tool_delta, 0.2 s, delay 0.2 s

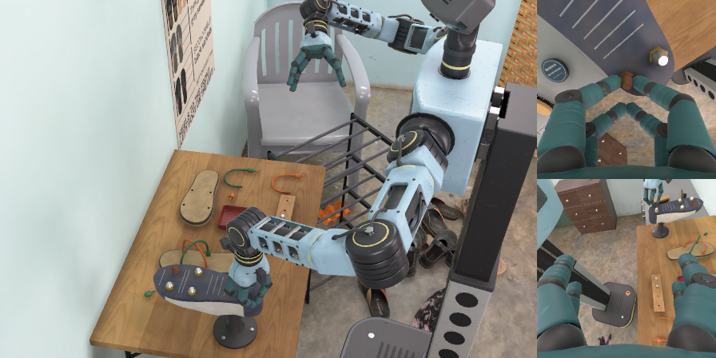R 127 923 1420, -1 51 -86, -97 19 13, 112, tips 19 -66 131, 19 66 131, -19 66 131, -19 -66 131. L -40 1159 909, -1 100 0, 75 0 66, 10, tips 18 13 130, 19 -13 130, -19 -6 130, -19 6 130. Base. Camera 1341, 0 66 75, 100 0 0

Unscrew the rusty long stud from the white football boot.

R500500500 L507516500500500390490t500497499i500506498m500507497r500493497 B500500500
